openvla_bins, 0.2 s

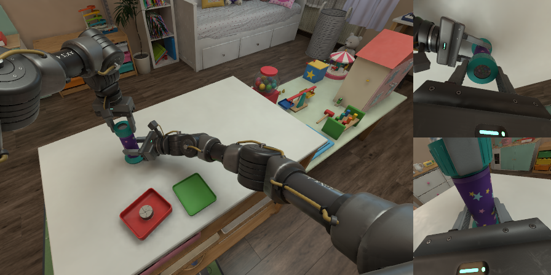R -292 33 769, -95 4 30, 18 -71 68, 49. L -289 -31 701, 0 69 73, -100 -1 1, 59. Camera 1425, 0 -69 -73

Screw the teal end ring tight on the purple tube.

128 128 128 128 128 128 83 128 128 128 128 156 157 107
